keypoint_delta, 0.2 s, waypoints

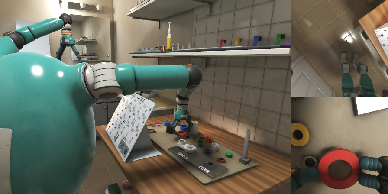R 212 422 992, 1 100 0, -93 1 -37, 47, tips 0 -33 131, 12 31 131, -12 30 131. L -467 21 1142, 0 100 0, 98 0 -19, 126, tips 0 75 145, 12 -74 147, -12 -74 147. Base. Camera 463, 0 21 98, 100 -1 0

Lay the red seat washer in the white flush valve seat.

R499478454489500489513500511t500504499i500497498m500496499 L500501500500500500500500500 B500500500
